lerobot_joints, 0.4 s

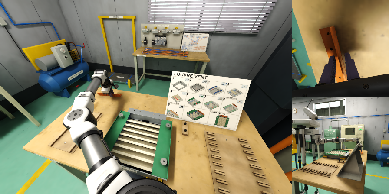R joints -48 89 85 48 92 75 98, 933 278 29, 31 -3 -95, -94 12 -31, 20. Torso joints 547. Base. Head 0 39. Camera 256 0 550, 78 0 -63, 0 -100 0
{"j1.pos": -48.3, "j2.pos": 89.1, "j3.pos": 85.1, "j4.pos": 47.6, "j5.pos": 91.8, "j6.pos": 75.2, "j7.pos": 98.0, "grip.pos": 19, "t1.pos": 546.8, "forward.pos": 0.0, "left.pos": 0.0, "turn_left.pos": 0.0, "pan.pos": 0.0, "tilt.pos": 39.0}

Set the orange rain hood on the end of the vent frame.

{"j1.pos": -48.3, "j2.pos": 89.1, "j3.pos": 85.1, "j4.pos": 47.7, "j5.pos": 91.8, "j6.pos": 75.2, "j7.pos": 98.0, "grip.pos": 0, "t1.pos": 546.9, "forward.pos": 0.0, "left.pos": 0.0, "turn_left.pos": 0.0, "pan.pos": -0.1, "tilt.pos": 39.0}
